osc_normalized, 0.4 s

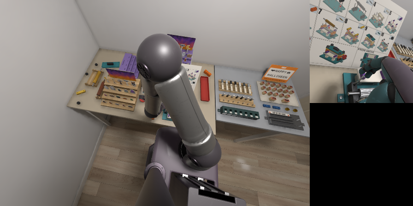R 338 191 146, 12 6 -99, 87 -49 8, 80, tips 15 -1 124, 23 94 126, 6 94 125, -10 40 66, -21 39 60. Base. Camera 1 167 880, 42 8 -90, 19 -98 0

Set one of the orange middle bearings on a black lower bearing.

[-0.051, 0.105, -0.082, -0.157, 0.080, 0.401, -0.66, 0.000, 0.000, 0.000, 0.000, 0.000, 0.000, 0.000, 0.000, 0.000, 0.000, 0.000, 0.000, 0.000, 0.000, 0.000, 0.000, 0.000, 0.000]
